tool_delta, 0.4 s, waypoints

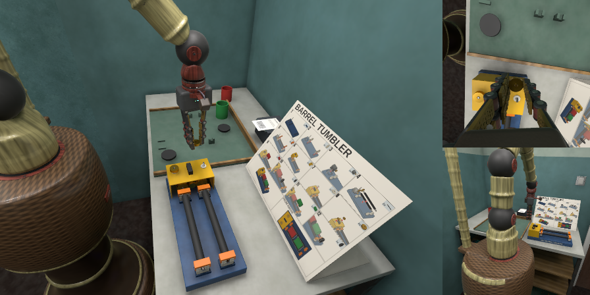R -61 448 602, 1 100 1, 89 -1 46, 25. Base. Camera 604, 3 62 78, 100 -4 0

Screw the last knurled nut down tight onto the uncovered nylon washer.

R443500500501499460491
